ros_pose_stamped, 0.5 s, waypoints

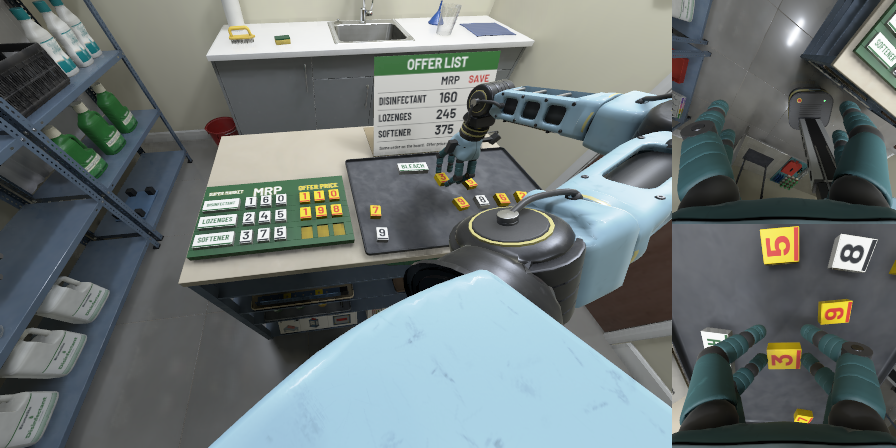R 280 -634 69, 0 -1 -100, -89 46 0, 35, tips 19 -26 131, 19 25 131, -19 27 131, -19 -27 131. L 472 272 277, 0 0 -100, 0 -100 0, 112, tips 19 66 131, 19 -66 131, -19 -66 131, -19 66 131. Base. Head -40 54. Camera 108 -48 529, 45 -37 -81, -64 -77 0
right_pose: {position: {x: 0.2796, y: -0.6341, z: 0.0691}, orientation: {x: 0.519, y: -0.855, z: 0.003, w: 0.002}}
right_gripper: {position: 0.0349}
right_thumb: {thumb_x: 0.0186, thumb_y: -0.0260, thumb_z: 0.1311}
right_index: {index_x: 0.0186, index_y: 0.0251, index_z: 0.1308}
right_middle: {middle_x: -0.0186, middle_y: 0.0271, middle_z: 0.1313}
right_ring: {ring_x: -0.0186, ring_y: -0.0268, ring_z: 0.1314}
left_pose: {position: {x: 0.4720, y: 0.2719, z: 0.2771}, orientation: {x: -1.000, y: 0.000, z: 0.001, w: 0.000}}
left_gripper: {position: 0.1117}
left_thumb: {thumb_x: 0.0186, thumb_y: 0.0661, thumb_z: 0.1310}
left_index: {index_x: 0.0186, index_y: -0.0661, index_z: 0.1310}
left_middle: {middle_x: -0.0186, middle_y: -0.0661, middle_z: 0.1310}
left_ring: {ring_x: -0.0186, ring_y: 0.0661, ring_z: 0.1310}
base: {forward: 0.0000, left: 0.0000, turn_left: 0.000}
head: {pan: -0.698, tilt: 0.948}

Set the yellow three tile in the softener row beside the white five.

right_pose: {position: {x: 0.3187, y: -0.5061, z: 0.0730}, orientation: {x: 0.522, y: -0.853, z: -0.001, w: 0.000}}
right_gripper: {position: 0.0354}
right_thumb: {thumb_x: 0.0186, thumb_y: -0.0262, thumb_z: 0.1311}
right_index: {index_x: 0.0186, index_y: 0.0252, index_z: 0.1308}
right_middle: {middle_x: -0.0186, middle_y: 0.0229, middle_z: 0.1305}
right_ring: {ring_x: -0.0186, ring_y: -0.0238, ring_z: 0.1304}
left_pose: {position: {x: 0.4723, y: 0.2721, z: 0.2769}, orientation: {x: -1.000, y: 0.000, z: 0.001, w: 0.000}}
base: {forward: -0.0003, left: -0.0004, turn_left: 0.000}
